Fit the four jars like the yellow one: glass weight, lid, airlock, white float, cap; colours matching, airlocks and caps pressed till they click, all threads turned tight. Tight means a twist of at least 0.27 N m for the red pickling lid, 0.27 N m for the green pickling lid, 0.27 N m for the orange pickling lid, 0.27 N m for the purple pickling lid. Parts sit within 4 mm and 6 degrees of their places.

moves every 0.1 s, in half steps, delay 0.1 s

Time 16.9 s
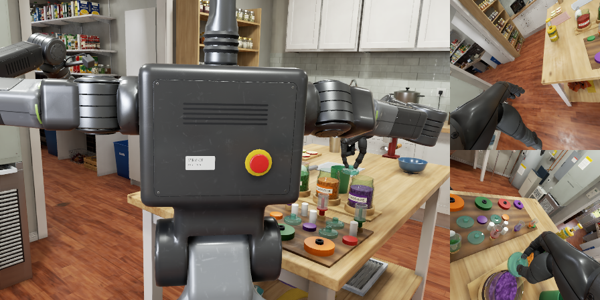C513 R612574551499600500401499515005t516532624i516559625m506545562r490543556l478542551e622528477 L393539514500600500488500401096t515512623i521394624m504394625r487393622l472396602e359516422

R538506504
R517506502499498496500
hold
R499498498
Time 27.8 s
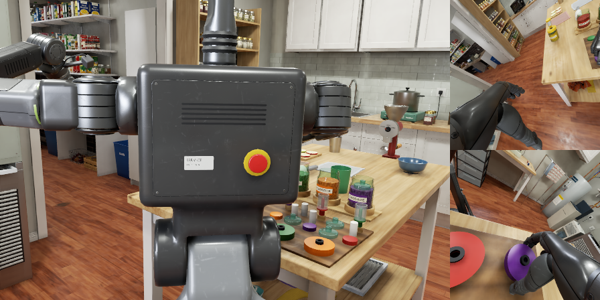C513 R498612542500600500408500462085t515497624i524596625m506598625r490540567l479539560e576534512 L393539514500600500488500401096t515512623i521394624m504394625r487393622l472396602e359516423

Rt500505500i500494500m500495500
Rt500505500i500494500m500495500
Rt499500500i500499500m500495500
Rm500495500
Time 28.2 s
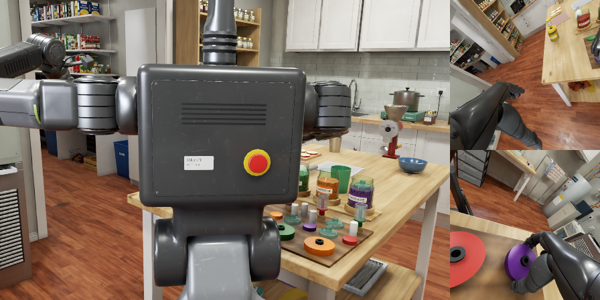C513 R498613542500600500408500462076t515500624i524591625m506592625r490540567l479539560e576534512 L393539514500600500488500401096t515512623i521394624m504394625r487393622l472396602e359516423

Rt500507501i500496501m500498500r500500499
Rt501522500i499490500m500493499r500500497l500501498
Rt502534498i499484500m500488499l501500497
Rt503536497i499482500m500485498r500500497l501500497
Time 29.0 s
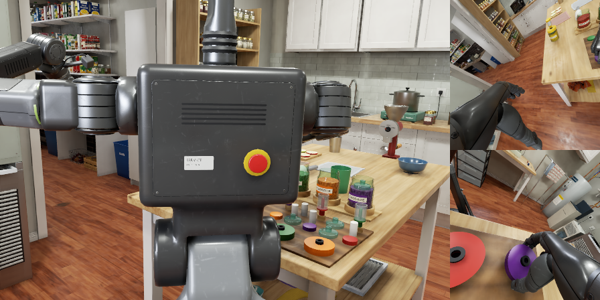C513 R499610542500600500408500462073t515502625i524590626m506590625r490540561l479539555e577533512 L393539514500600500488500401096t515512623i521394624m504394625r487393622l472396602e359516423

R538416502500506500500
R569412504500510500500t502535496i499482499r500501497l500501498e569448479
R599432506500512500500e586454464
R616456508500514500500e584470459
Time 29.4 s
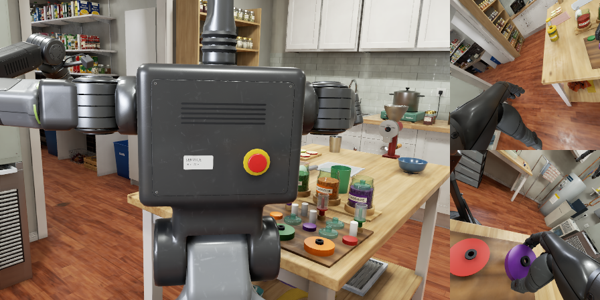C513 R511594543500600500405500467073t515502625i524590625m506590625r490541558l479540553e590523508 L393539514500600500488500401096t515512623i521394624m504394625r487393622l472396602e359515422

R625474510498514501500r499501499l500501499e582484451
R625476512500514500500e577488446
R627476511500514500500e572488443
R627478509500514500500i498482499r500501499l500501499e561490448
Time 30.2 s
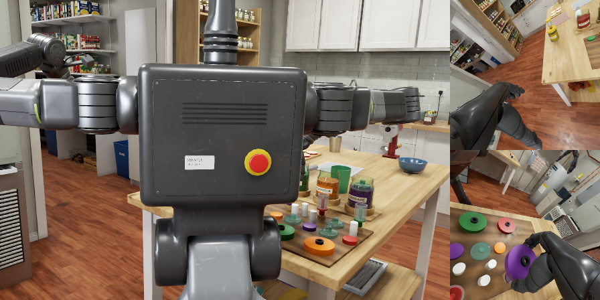C513 R559585547499600500401499486073t515502625i524590625m506590625r490542556l478542551e614519489 L393539514500600500488500401096t515512623i521394624m504394625r487393622l472396602e359515422

R625476512500514500500
R625476510500514500500
R625478510499514498500e515492479
R623478510499514498500e508490490
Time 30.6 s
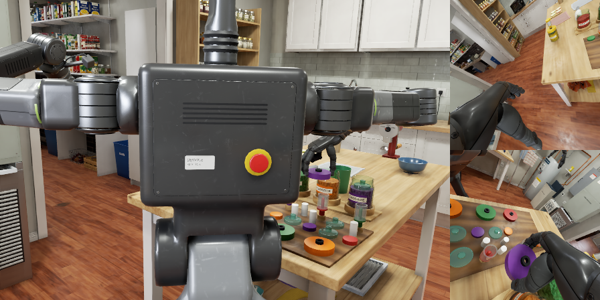C513 R585581549499600500400499496073t515502625i524590625m506590625r490542556l478542551e620519480 L393539514500600500488500401096t515512623i521394624m504394625r487393622l472396602e359515422

R623476510500514500500e502492499
R623476510500514500500
R610480509499512498500
R593488508499510498500
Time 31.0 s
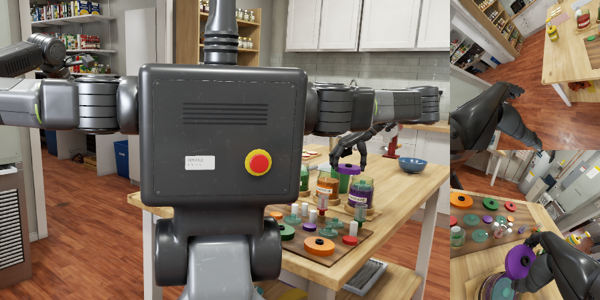C513 R613576551499600500400499507073t515502625i524590625m506590625r490542556l478542551e620518481 L393539514500600500488500401096t515512623i521394624m504394625r487393622l472396602e359516422

R562506506499506498500
R532520504
R509518502
hold
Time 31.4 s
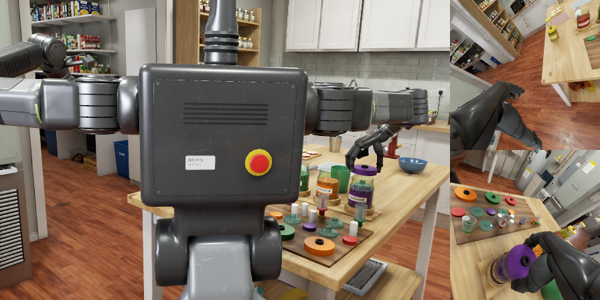C513 R622579552499600500400499510073t515502625i524590625m506590625r490542556l478542551e617519485 L393539514500600500488500401096t515512623i521394624m504394625r487393622l472396602e359516422

R499500498
hold
hold
R498502499t503534496r500501500
R495508497
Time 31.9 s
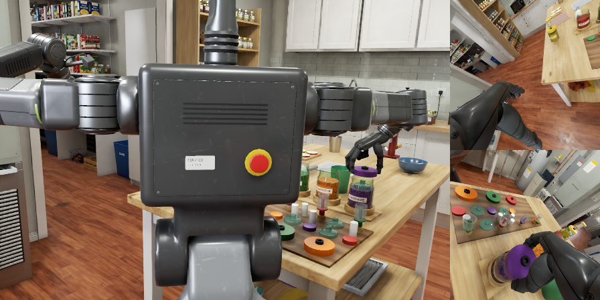C513 R622579552500600500400500510073t515502625i524590625m506590625r490542556l478542551e617520485 L393539514500600500488500401096t515512623i521394624m504394625r487393622l472396602e359516422

R495516497499502498500
R495520497
R498518499
R499514498
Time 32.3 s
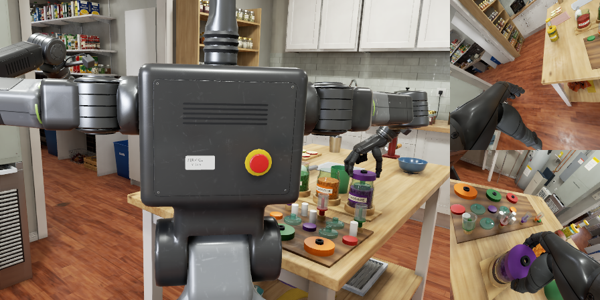C513 R621583552500600500401500510073t516502624i524590625m506590625r490543556l478542551e617521484 L393539514500600500488500401096t515512623i521394624m504394625r487393622l472396602e359516422

R500514500
R500514500
R500508500500500500500
hold
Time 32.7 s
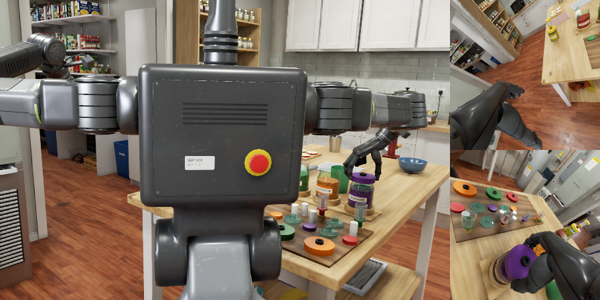C513 R621585552500600500401500510073t516502624i524590625m506590625r490543556l478542551e617522485 L393539514500600500488500401096t515512623i521394624m504394625r487393622l472396602e359516422

hold
R502502499499520498500
R502504499499558498500
R502504499500586500500
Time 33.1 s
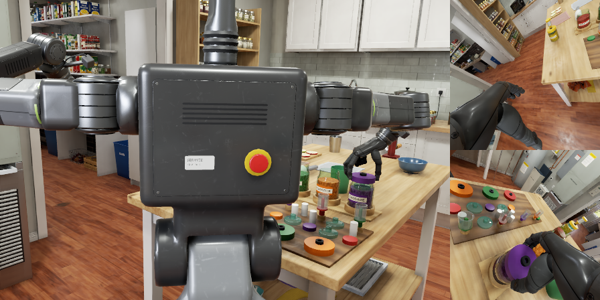C513 R621585552501600500402501520073t516502624i524590625m506590625r490543556l478542551e618522483 L393539514500600500488500401096t515512623i521394624m504394625r487393622l472396602e359516422

R502504499502598499500
R502504499502600499500
R502504499502600499500
R502504499500600500500
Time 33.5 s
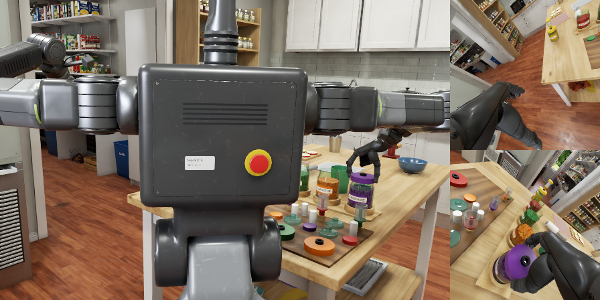C513 R621585552501600500443500582073t516502624i524590625m506590625r490543556l478542551e630519460 L393539514500600500488500401096t515512623i521394624m504394625r487393622l472396602e359516422

R502506499501594496500t500534496
R504506499502586491500
R506506498502586491500
R504506499500600500500
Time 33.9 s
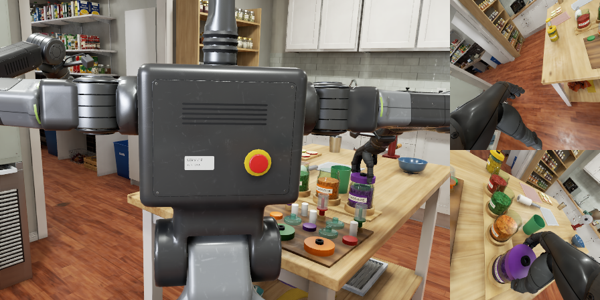C513 R621585552504600500494500600073t516503624i524590625m506591625r490543556l478542551e632518454 L393539514500600500488500401096t515512623i521394624m504394625r487393622l472396602e359516422

R502506501502612508500
R503506503504614507500
R502506501502606501500
R502506501499602498500
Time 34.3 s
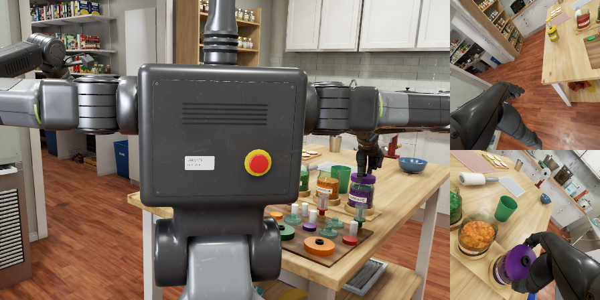C513 R621585552499600501563500577073t514502624i524590625m506591625r490543556l478542551e631519458 L393539514500600500488500401096t515512623i521394624m504394625r487393622l472396602e359516423

R504506501498602499500
R504506501500600500500t504534497
R504508499500600500500
R504506499498600501500
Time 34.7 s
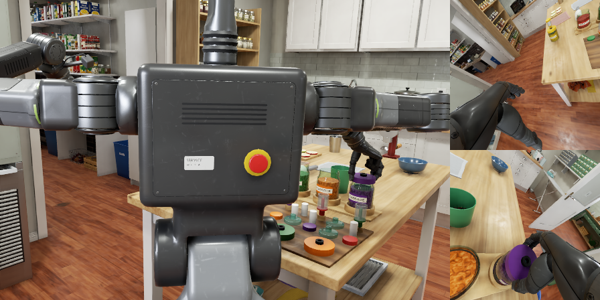C513 R621585553500600501598500519073t514502624i524589625m506590625r490543556l478542551e625521473 L393539514500600500488500401096t515512623i521394624m504394625r487393622l472396602e359516422

R504506499498600501500
R502506499498600499500
R501506498498600499500
R501506498498580501500
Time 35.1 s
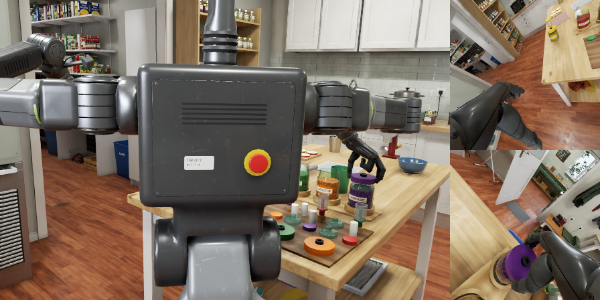C513 R622586552500600500583500444073t514502624i524589625m506590625r490543556l478542551e612526490 L393539514500600500488500401096t515512623i521394624m504394625r487393622l472396602e359516422

R501506498500542500500
hold
R501506498500502500500
hold
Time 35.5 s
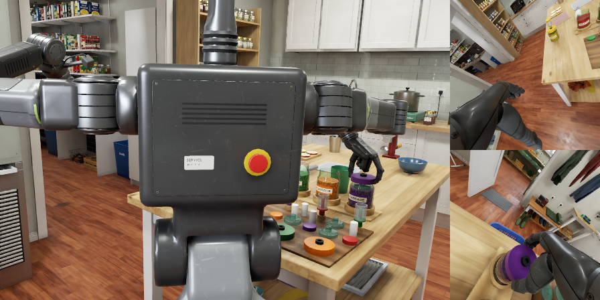C513 R622586552500600501571500430073t515502624i524589625m506590625r490543556l478542551e609527493 L393539514500600500488500401096t515512623i521394624m504394625r487393622l472396602e359516422

R502500499500500500500t502518500i499491500m500492500
Rt499500500i500500501m500500501
Rt500499500i500501500m500501500
R500498500500502500500t500499500i500501500m500501500
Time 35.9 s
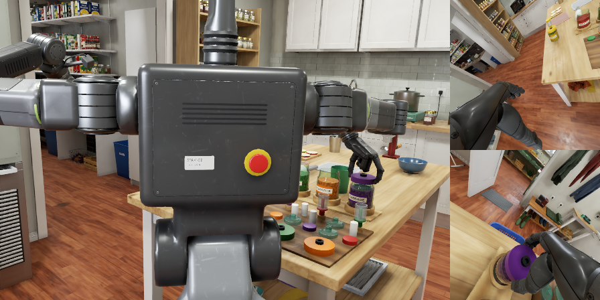C513 R622586552500600501571500430075t514500624i524590625m506591626r490543556l478542551e609527493 L393539514500600500488500401096t515512623i521394624m504394625r487393622l472396602e359516422

R500496500t500499500i500502499m500502499
R499494498t500498500i500503500m500503500
R499494498500474500500t501495500i500507500m500507500r500498503l501498502
R500494500500430500500t501496500m500505500r500497504l500499503
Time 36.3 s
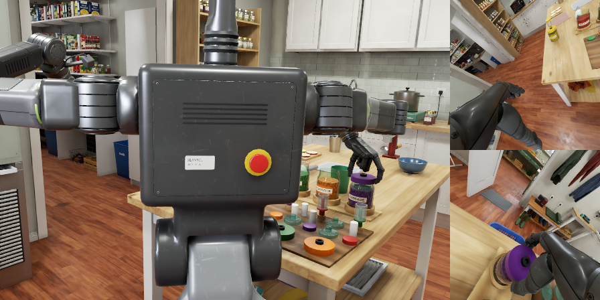C513 R622585553500600500575500434083t514497624i524595625m506595625r490543557l478541551e610527492 L393539515500600500488500401096t515512623i521394624m504394625r487393622l472396602e359516422

R502496499500398500500t501498500r500498506l501498506
R499498498500384500500t500501500r500500504l500500504
R499498498500382500500r500500503l500500502
R498498499500382500500i499499500r500500502l500500502
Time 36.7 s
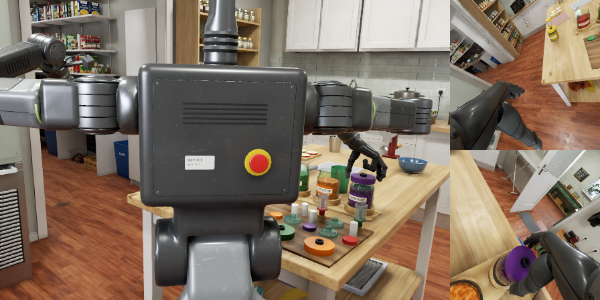C513 R622585553500600500600500505088t515496624i524598625m506598625r490541563l478540556e622524477 L393539514500600500488500401096t515512623i521394624m504394625r487393622l472396602e359516422

R498498499500382500500r500500502
R498498499500382500500r500500502
R499498498500388500500r500500502l500500501
R498498501501400502500
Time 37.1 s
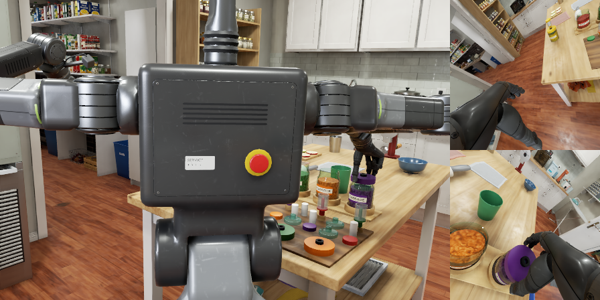C513 R621585552501600499563500577087t515496624i523597625m506598625r490540565l478540558e630520460 L393539514500600500488500401096t515512623i521394624m504394625r487393622l472396602e359516422

R498498501501408502500
R500498500501416502500l501499501
R502498501502426501500
R501498502501432502500
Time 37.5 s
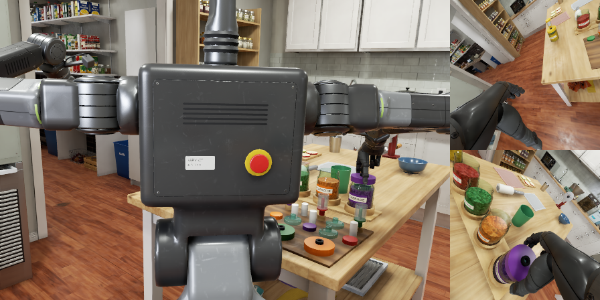C513 R621585552500600500508500600087t515496624i523597625m506598625r490540566l479539559e632519453 L393539514500600500488500401096t515512623i521394624m504394625r487393622l472396602e359516422

R500498500500432500500
R500498500500430500500
R500498500500430500500
R498498501500428500500
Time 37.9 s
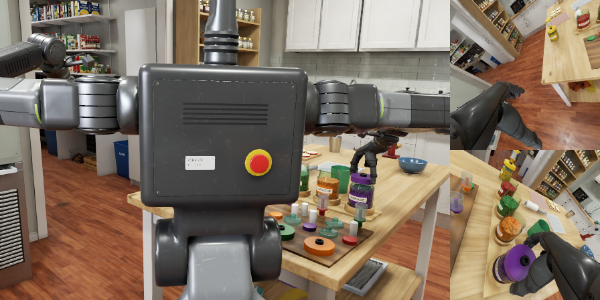C513 R621585552500600500467501594087t515496624i523597625m506598625r490540566l479539559e632519455 L393539514500600500488500401096t515512623i521394624m504394625r487393622l472396602e359516422

R498498499500418500500e484510554
R498498499500408500500
R496496501502430501500
R496500501502466501500
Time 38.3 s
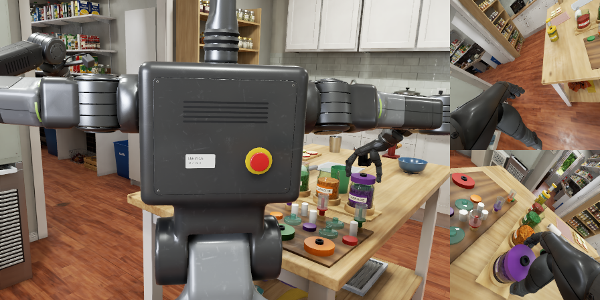C513 R621585552500600500420500560087t515496624i523597625m506598625r490540566l479539559e628521465 L393539514500600500488500401096t515512623i521394624m504394625r487393622l472396602e359515422

hold
hold
hold
hold
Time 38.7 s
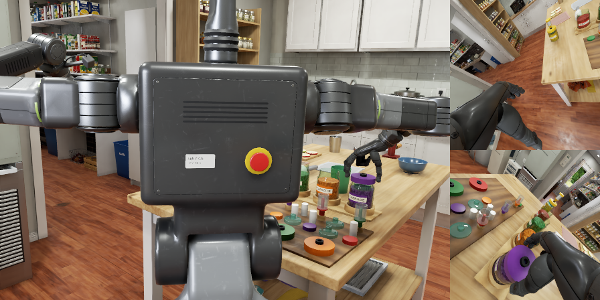C513 R621585552500600501416499554087t515496624i523597625m506598625r490540566l479539559e626523469 L393539514500600500488500401096t515512623i521394624m504394625r487393622l472396602e359515422

hold
R500500500
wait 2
R498498499
hold
Rt500506500i500495500m500496500
Rt500507500i500494500m500494500
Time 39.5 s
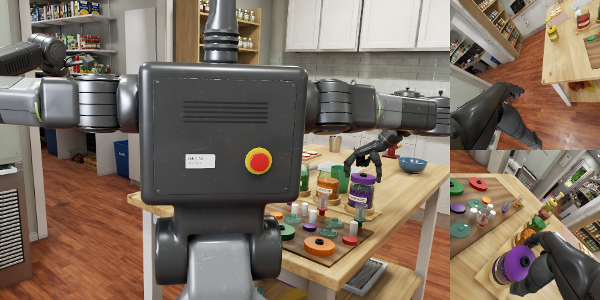C513 R621585552500600501416499554087t515496624i523597625m506598625r490540566l479539559e627523468 L393539514500600500488500401096t515512623i521394624m504394625r487393622l472396602e359515422

Rt500507500i500494500
Rt500501500i500494500m500494500
R498498501i500498500m500495500
R498500501t500505501i500498501m500499501
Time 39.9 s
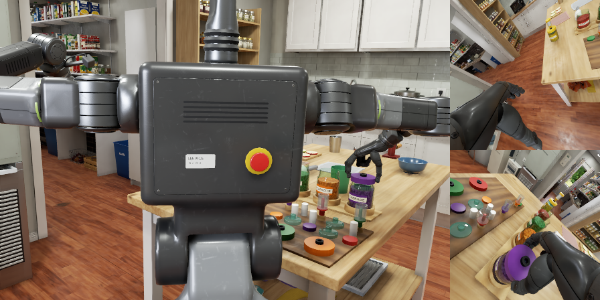C513 R621585552500600501416499554077t515500624i523592625m506592625r490540566l479539559e627523468 L393539514500600500488500401096t515512623i521394624m504394625r487393622l472396602e359515422

R499504498t501520501i500493501m500495500r500500499l500500499
R499506498t501532498i500486500m500489499r500500497l500500497
R498506501t502538496i499482500m500484498l501500497
R498506501498500499500t502536496r500500497
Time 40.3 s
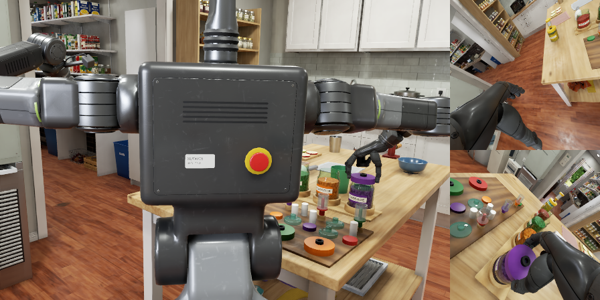C513 R621585552500600501416499554074t515502624i524591625m506591625r490540565l479539558e627523468 L393539514500600500488500401096t515512623i521394624m504394625r487393622l472396602e359515422

R498506501498512499500r500500497l501501497
R498506501498546501500i499482499
R498506501500578500500r500500497
R498506501500594500500r500500497l500500498
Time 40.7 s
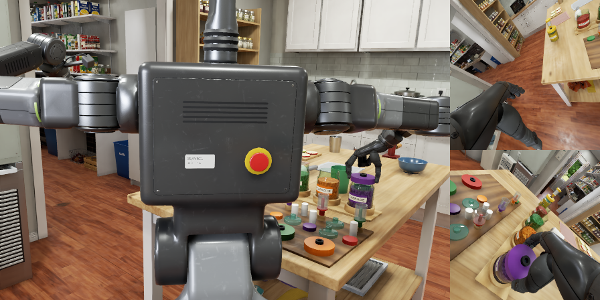C513 R621586552500600500424500565073t514502624i524590626m506591625r490540561l479540555e628522465 L393539514500600500488500401096t515512623i521394624m504394625r487393622l472396602e359515422

R500506500501598498500
R500508500502592493500
R502508499502586491500t504535496i498482500r500501498l500501499
R502508499501592496500
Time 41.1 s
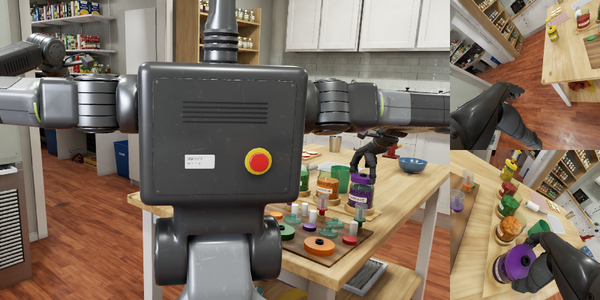C513 R621586552502600500479501598073t514503624i524591625m506591625r491540558l479540553e632518454 L393539514500600500488500401096t515512623i521394624m504394625r487393622l472396602e359515422

R501506502502608506500
R499506504504614507500r499501499l500501499
R501506504504610505500
R501508504500602500500
